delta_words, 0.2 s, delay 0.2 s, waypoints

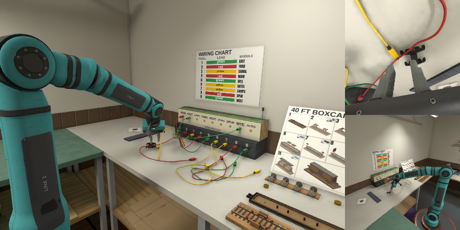R -96 360 1037, -1 87 50, -100 0 -1, 29. Camera 417, 0 21 98, 100 0 0

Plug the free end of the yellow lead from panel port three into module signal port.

R right 5 down 6 away 1 close 3
